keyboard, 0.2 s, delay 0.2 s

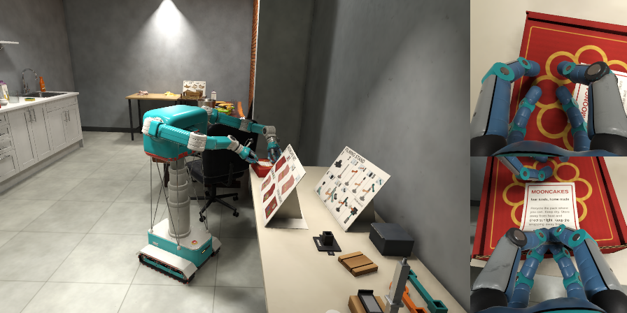R 156 622 1751, 81 57 11, -32 60 -73, 0, tips 0 -6 122, 6 0 122, 0 6 122, -6 0 122. L 290 625 1764, 22 77 -60, -48 -45 -75, 29, tips 0 22 123, 22 0 123, 0 -21 123, -21 0 123. Base. Camera 700, 1 32 95, 100 -3 0

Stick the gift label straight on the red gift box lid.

R> d4 r5 w1 L> z4
